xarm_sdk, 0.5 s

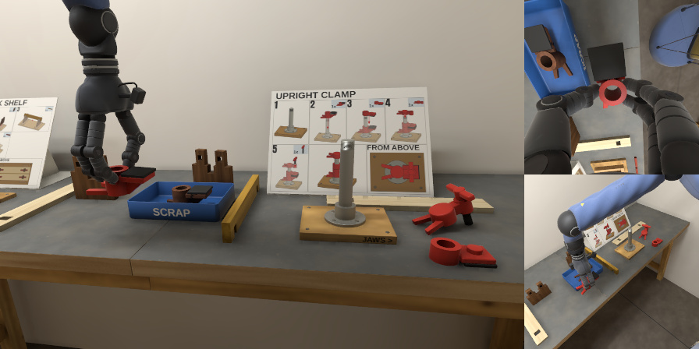R 670 247 144, 0 1 -100, -100 -8 0, 34, tips 0 -29 176, 15 27 178, -15 27 177. Base. Camera 241 -303 311, 85 45 -29, 46 -89 -3
arm.set_servo_cartesian([669.5, 247.3, 143.8, 179.9, 0.8, -85.6])
arm.set_gripper_position(189)
arm.move_thumb(0.0, -28.9, 175.8)
arm.move_index(15.2, 27.4, 178.1)
arm.move_middle(-15.2, 27.3, 177.3)
base.move(0.0, 0.0, 0.0)

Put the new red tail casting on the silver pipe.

arm.set_servo_cartesian([732.5, 127.7, 190.8, 179.7, 0.6, -85.6])
arm.set_gripper_position(106)
arm.move_thumb(0.0, -1.3, 164.1)
arm.move_index(15.2, 2.9, 169.7)
arm.move_middle(-15.2, 3.1, 169.3)
